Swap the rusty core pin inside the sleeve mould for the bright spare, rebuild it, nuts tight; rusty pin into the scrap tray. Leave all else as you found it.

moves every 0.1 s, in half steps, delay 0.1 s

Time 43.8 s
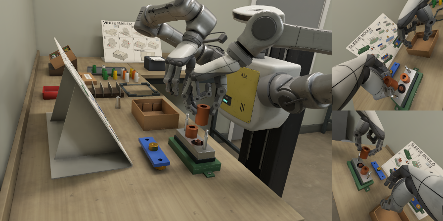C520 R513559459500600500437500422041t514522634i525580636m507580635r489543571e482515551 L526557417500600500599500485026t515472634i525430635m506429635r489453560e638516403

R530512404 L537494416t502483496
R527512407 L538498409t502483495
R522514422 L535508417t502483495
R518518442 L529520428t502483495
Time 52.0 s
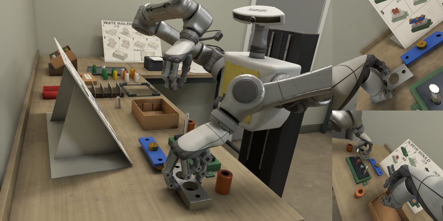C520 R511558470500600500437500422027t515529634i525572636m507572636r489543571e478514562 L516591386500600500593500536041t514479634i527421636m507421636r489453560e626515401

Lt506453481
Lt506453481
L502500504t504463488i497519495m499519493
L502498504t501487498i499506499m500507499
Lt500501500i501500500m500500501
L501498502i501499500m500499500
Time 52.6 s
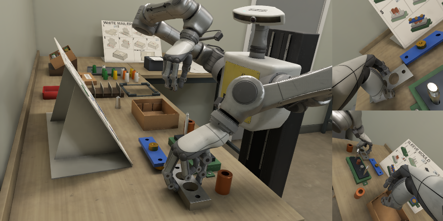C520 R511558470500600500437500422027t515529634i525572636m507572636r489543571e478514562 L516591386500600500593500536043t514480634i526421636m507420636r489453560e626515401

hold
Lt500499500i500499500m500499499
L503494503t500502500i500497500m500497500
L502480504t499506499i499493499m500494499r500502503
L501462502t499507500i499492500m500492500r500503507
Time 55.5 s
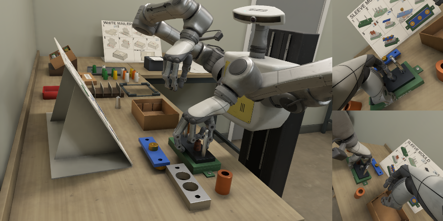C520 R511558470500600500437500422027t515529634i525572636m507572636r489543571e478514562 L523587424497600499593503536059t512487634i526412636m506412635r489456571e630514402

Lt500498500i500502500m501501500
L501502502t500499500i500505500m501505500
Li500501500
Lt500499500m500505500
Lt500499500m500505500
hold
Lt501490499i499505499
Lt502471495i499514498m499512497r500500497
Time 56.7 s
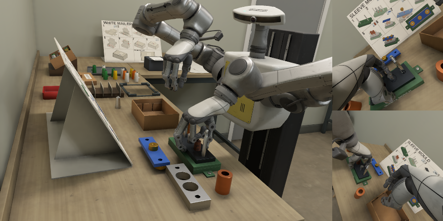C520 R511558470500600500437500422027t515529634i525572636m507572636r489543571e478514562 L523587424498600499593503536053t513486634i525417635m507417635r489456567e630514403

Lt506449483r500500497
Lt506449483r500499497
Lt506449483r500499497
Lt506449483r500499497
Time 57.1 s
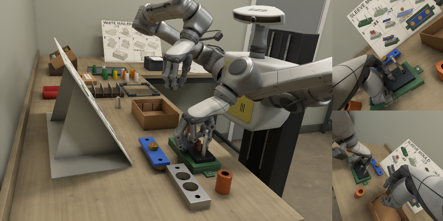C520 R511558470500600500437500422027t515529634i525572636m507572636r489543571e478514562 L523587424498600499593503537052t512486634i525418635m507418635r489455563e630514403

Lt506449483r500499498
L502498504t506449483
L502494504t506449483m499523493r500498499
L502490504t506449483
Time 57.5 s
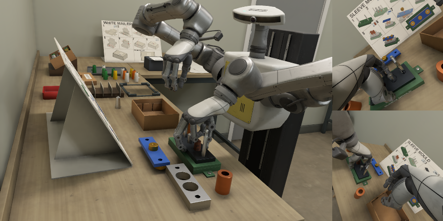C520 R511558470500600500437500422027t515529634i525572636m507572636r489543571e478514562 L523587424498600499593502537052t512486634i525418635m507418635r489454561e630514403

L502484504t506449483
L502474504t506449482
L502466504t505452483i498523494m499524491
L502458504t505453483
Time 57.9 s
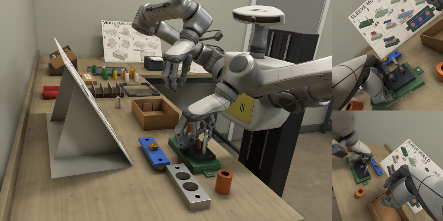C520 R511558470500600500437500422027t515529634i525572636m507572636r489543571e478514562 L523584424498600499593503537049t513483634i525418635m507417635r489453560e630514403

L501446502t505453483
L501440502t505453483m498525491
L502440504t505453483
L502444504t505453483
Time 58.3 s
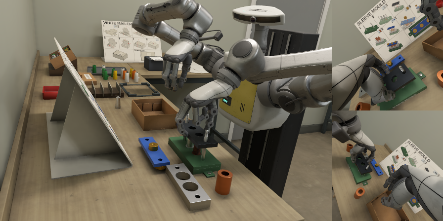C520 R511558470500600500437500422027t515529634i525572636m507572636r489543571e478514562 L523572424497600499593503537049t513483634i526418635m507418635r489453560e633512404

L502444504t505453483
L502448504t505453483e501496502
L504454498t505453483e502500499
L510468483t505453483e510508498
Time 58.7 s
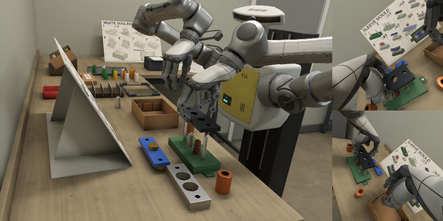C520 R511558470500600500437500422027t515529634i525572636m507572636r489543571e478514562 L524562423497600499593503537049t513483634i526418635m507418635r489453560e634512405

R503498501 L519482468t505453483
R505498491 L528492450t505453483
R510498478 L535494436t504453483
R514498459 L539494426t504453483
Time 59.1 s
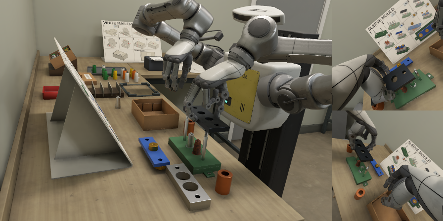C520 R511558468500600500437500422027t515529634i525572636m507572636r489543571e478514561 L528561415497600499593503536049t513483634i526418635m507418635r489453560e639517403

R518498442 L540494423t504453483
R522500427 L539494421t504453483
R525500414 L540494423t504453483
R529498406 L537492431t504453483
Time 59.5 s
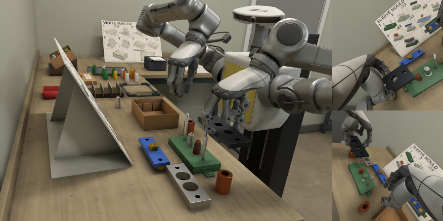C520 R516558451500600501437501422027t515529634i525572636m507572636r489543571e486514545 L538561395497600500593503536049t513483634i526418635m507418635r489453560e649534399

R529498406 L533492442t504453483
R527498414 L524492456t504453483
R524500421 L516492473t504453483e507504501
R519502439 L507492490t504453483
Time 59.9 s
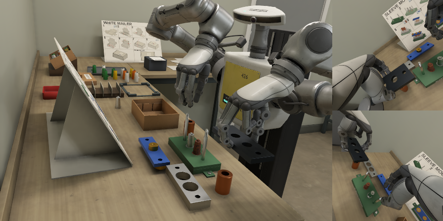C520 R521558433500600501437501422027t515529634i525572636m507572636r489543571e495514532 L543561384497600500593503536049t513483634i526418635m507418635r489453560e651539398

R514506457 L503492501t504453483
R507512477 Lt504453483
R503516492 Lt504453483
R503512501 Lt504453483
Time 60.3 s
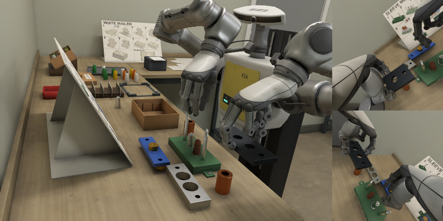C520 R523560424500600501437500422027t515529634i525572636m507572636r489543571e502516523 L543561383498600499593503536049t513483634i526418635m507418635r489453560e652539398

Lt504453483
Lt504453483
Lt504453483
Lt504453483
Lt504453483
Lt504453483
Lt503453483
R501500502 Lt503453483
R503510497 Lt503453483
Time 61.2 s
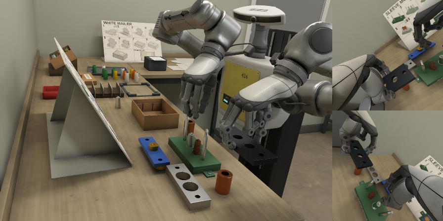C520 R523562424500600500437500422027t515529634i525572636m507572636r489543571e501517523 L543561383498600499593503537049t513483634i526418635m507418635r489453560e652539398

R507524490 Lt503453483
R510544483 Lt503453483
R511562480 Lt503453483
R508564488 Lt503453483
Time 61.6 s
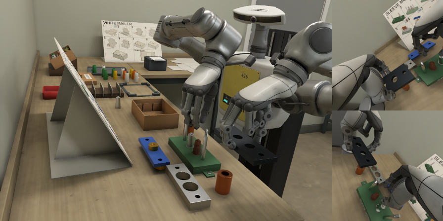C520 R525571420500600500437500422027t515529634i525572636m507572636r489543571e503522519 L543561383498600499593503537049t513483634i526418635m507418635r489453560e652539398

R503554497t500503500i500497500m500497500 Lt503453483
R502538504t501506500i500493500m500494500 Lt503453483
R502524505 Lt503453483
R502512504t501505500i500493499m500494499 Lt503453483
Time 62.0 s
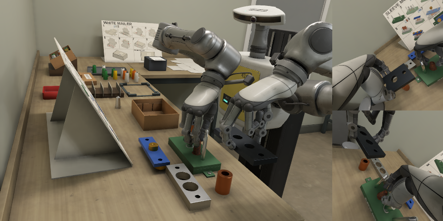C520 R525580419500600500437500422018t516533634i525567636m507568636r489543571e502526518 L543561383498600499593503537049t513483634i526418635m507418635r489453560e652539398

Rt501504500i500493499m500494499 Lt503453483
Rt500499500m500495500 Lt503453483
Ri500500499m500495501 Lt503453483
Ri500501500m500495500 Lt503453483
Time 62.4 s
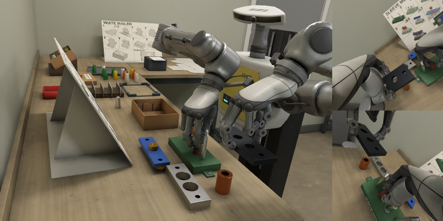C520 R525581419500600500437500422012t516533635i526562635m507561636r489543571e502527518 L543561383498600499593503537049t513483634i526418635m507418635r489453560e652539398

Rt501506499i499497500m500499499 Lt503453483
Rt501512497i499494499m500498497r500500497 Lt503453483
Rt501511498 Lt503453484
Rt501510497i499494498m499496498r500500497 Lt503453484
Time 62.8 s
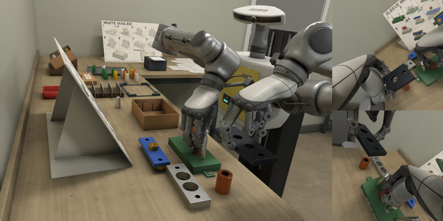C520 R525581419500600500437500422010t516536634i526562636m507561635r489543569e502527518 L543561383498600499593503537049t513483634i526418635m507418635r489453560e652539398

Rt501511496i499493497m499495498r500500497 Lt502453483
R502496504t501512496i498492497r500500497 Lt502453483
R502486504t501512496r500500497 Lt502453484
R502470504t501512497r500501497 Lt502453484
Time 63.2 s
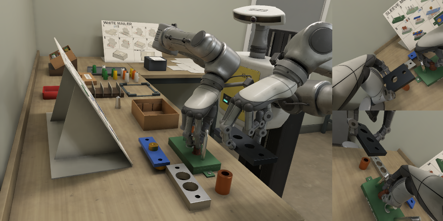C520 R525581419500600500437500422009t516536634i526562636m506560634r489543566e502527518 L543561383498600499593503537049t513483634i526418635m507418635r489453560e652539398

R502450504t501512497r500501497 Lt502453484
R500432504t501512497r500501497 Lt502453483
R500414504t500512496e515472500 Lt502453483
R500406504t501513496i498491497r500501498 Lt502453484
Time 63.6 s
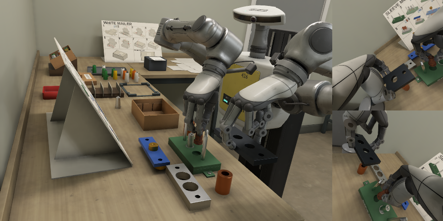C520 R525570419500600500437500422009t516536634i526562636m506560634r489545562e503522518 L543561383498600499593503537049t513483634i526418635m507418635r489453560e652539398

R496420511500502500500t501515495i498490496m500495498 Lt502453484
R485442520500504500500t501516495i498489496m500494498r500502499 Lt502453484
R462468539500508500500t501516495 Lt502453484
R444486556500510500500t501516494m500494497 Lt502453484
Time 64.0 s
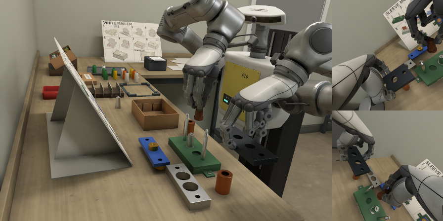C520 R521554423500600500435500424008t516536634i526562636m506560635r489547560e503514523 L543561383498600499593503537049t513483634i526418635m507418635r489453560e652539398

R430494570500514500500t500516495 Lt502453484
R425496577500516500500t500516495 Lt502453484
R424496580500516500500t500516495 Lt502453484
R424498580502516499500t500516495 Lt502453484
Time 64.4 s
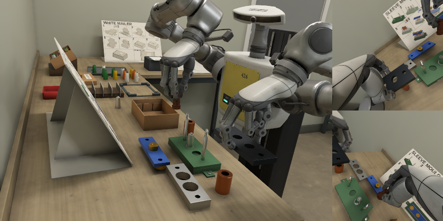C520 R507554436500600499428499431008t516536634i526562636m507560635r489547560e494513533 L543561383498600499593503537049t513483634i526418635m507418635r489453560e652539398

R425498582502518499500t500516495 Lt502453484
R425498582502518499500t500516495 Lt502453484
R425498582502516499500t500516495 Lt502453484
R425498583502516499500t500516495 Lt502453484
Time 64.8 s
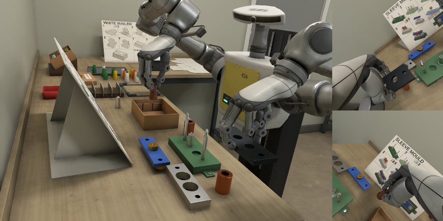C520 R488554456500600499419500442008t516536634i526562636m507560635r489547560e481513554 L543561383498600499593503537049t513483634i526418635m507418635r489453560e652539398

R427496583503516501500t500516495 Lt501453484
R427496583501516502500t500516495 Lt501453484
R426498581500516500500t500516495 Lt501453484
R425498582502514499500t500516495i498489496 Lt501453484
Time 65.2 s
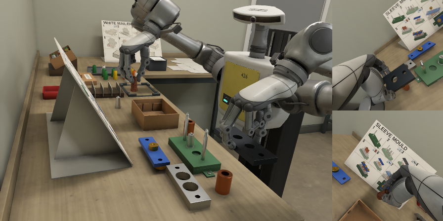C520 R472554473500600499412500452008t516536634i526562636m507560635r489547560e475514571 L543561383498600499593503537049t513483634i526418635m507418635r489453560e652539398

R425498582502512499500t500516495 Lt501453484
R424496580500512500500t500516495 Lt501453484
R422498576501512502500t500516495m500495498 Lt501453484
R419498573501510502500t500516495 Lt501453484
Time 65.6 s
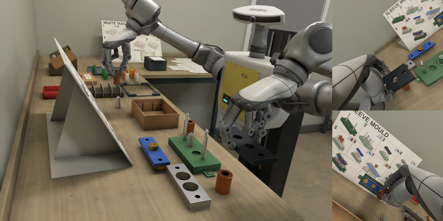C520 R454554490500600500408500460008t516537634i527562636m507559635r489547560e473517587 L543561383498600499593503537049t513483634i526418635m507418635r489453560e652539398

R415498570500508500500t500516495 Lt501453484
R412496568500506500500t500516495 Lt501453484
R412498563500504500500t500516495 Lt501453484
R411498561500504500500t500516495 Lt501453484
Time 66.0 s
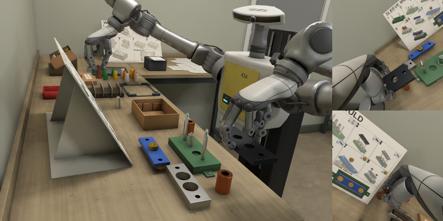C520 R437554503501600500407500464008t516537634i527562636m507560635r489547560e472520597 L543561383498600499593503537049t513483634i526418635m507418635r489453560e652539398

R408498558501504502500t499516495 Lt501453484
R407496557t499516495 Lt501453484
R406498555t499516495 Lt501453484
R405498553498502501500t499516495 Lt501453484m500525491
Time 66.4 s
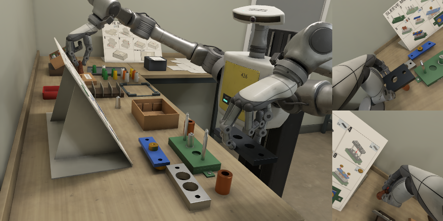C520 R417554515501600500406501466008t516537634i527562636m507560635r489547560e471523603 L543561383498600499593503537049t513483634i526418635m507418635r489453560e652539398

R404498551t499516495i497488496 Lt501453484
R406500548499502503500t499516495 Lt501453484
R415508544t499516495 Lt501453483m498524491
R428522536t499516495 Lt501453483
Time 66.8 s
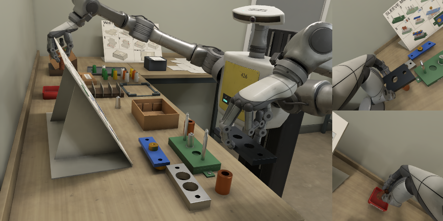C520 R394555527501600500406501467008t516537634i527562636m507560635r489547560e469528601 L543561383498600499593503537049t513483634i526418635m509418635r489453560e652540398

R451540524t499516494 Lt501453483
R474552516t499516494 Lt501453484
R492548508t499516495i497488495 Lt501453484
R501536502t499516495 Lt501453484
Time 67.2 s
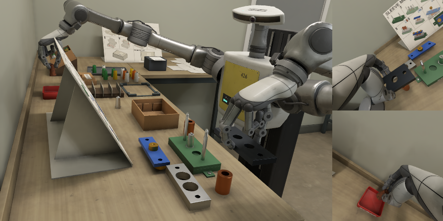C520 R386565530501600500406501467008t516537634i527562636m507560635r489547560e468533601 L543561383498600499593503537049t513483634i526418635m509418635r489453560e652540398

R503520501t499516495 Lt501453484
Rt500516495 Lt501453484
Rt500516495 Lt501453484
Rt500516495 Lt501453484
Rt500516495 Lt501453484
Rt500516495 Lt501453484
Rt499516495 Lt501453484
Rt499516495 Lt501453484
R502498504t499516495 Lt502453484
R502508504t499516495m500496498 Lt502453484
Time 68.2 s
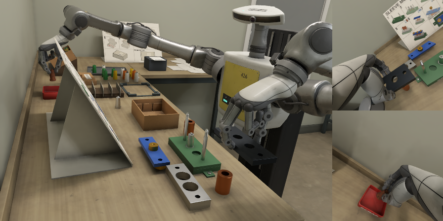C520 R386568530500600500405500467008t516536634i526561636m507559635r489547560e468535602 L543561383498600499593503537049t513483634i526418635m509418635r489453560e652540398

R500522504t499516495 Lt502453484
R499540503t499516495 Lt502453484
R499552503t499516495 Lt502453484
R499550503t499516495 Lt502453484m497525491
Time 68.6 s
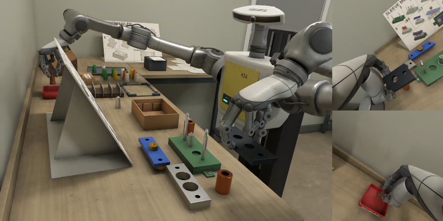C520 R386575530500600500406500467008t516536634i527561636m507559635r489547560e467539603 L543561383498600499593503537049t513483634i526418635m509418635r489453560e652540398

R500540504t500516495 Lt502453484
R503528503t500516495 Lt502453484
R503518503t500516495 Lt502453484
R502508504t500516495 Lt502453484
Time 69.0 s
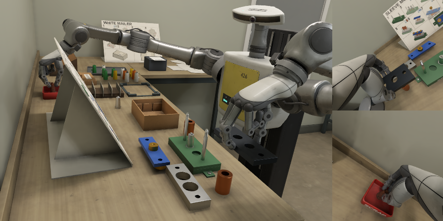C520 R386583530500600500405500467008t516536634i527561636m507559635r489547560e467542604 L543561383498600499593503537049t513483634i526418635m507418635r489453560e652540398

Rt500516495 Lt502453484
Rt500516494 Lt502453484
Rt500516494 Lt502453484
Rt500512497i497491497m500497499 Lt502453484
Rt500504499i499497499m500499500 Lt502453484
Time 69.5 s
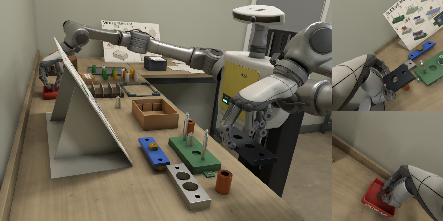C520 R386584530500600500405500467008t516536634i526561636m507559635r489547560e467542604 L543561383498600499593503537049t513483634i526418635m507418635r489453560e652539398

R502498504t500500501i500501500m500501500 Lt502453484
Rt500499500 Lt502453484
R502496504i500501500m500501500 Lt502453484
R502484504t500500499m500502500 Lt502453484
